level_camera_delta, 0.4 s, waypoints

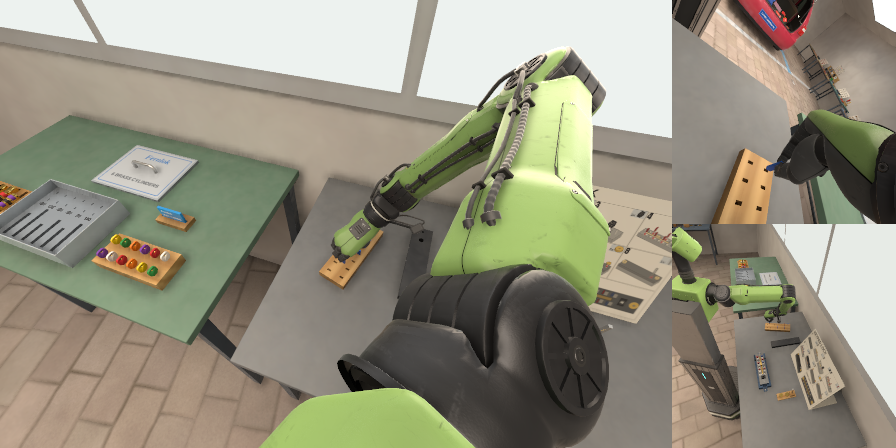R 20 609 380, -25 95 18, -74 -7 -67, 0, tips 15 40 125, 16 54 125, 7 45 65, -11 42 57. Base. Head -46 52. Camera 706, 0 78 62, 100 0 0

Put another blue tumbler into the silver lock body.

R458483447499536502500t501508497i501492497m500500500r500500500 B500500500
